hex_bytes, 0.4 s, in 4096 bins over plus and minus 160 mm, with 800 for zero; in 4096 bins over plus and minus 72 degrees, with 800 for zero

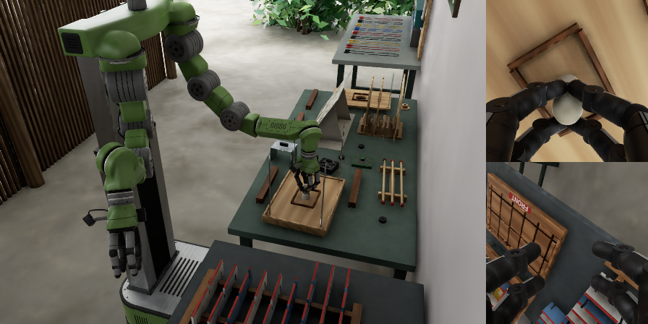R -298 734 711, 8 82 -56, -12 57 81, 46, tips 18 -31 146, 18 31 147, -18 31 147, -18 -31 147. L 216 1006 1379, 0 100 0, -58 0 81, 0, tips 19 8 145, 18 -8 146, -18 -5 145, -18 6 145. Base. Camera 1085, -2 54 84, 100 4 0

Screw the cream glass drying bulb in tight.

800800800800800800A248008008008008008008008008008008008007F7800805800804D4DFFF800800800800800800800800800800800800800800800
